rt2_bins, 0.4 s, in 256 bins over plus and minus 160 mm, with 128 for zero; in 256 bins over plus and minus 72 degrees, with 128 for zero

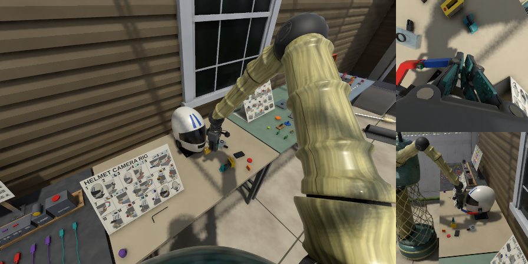R 768 -291 983, 2 0 -100, -71 71 -1, 6. Base. Head -15 40. Camera 132 -23 1685, 74 -19 -64, -26 -97 0

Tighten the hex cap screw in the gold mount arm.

0 125 136 128 128 128 55 255 128 128 128 128 128
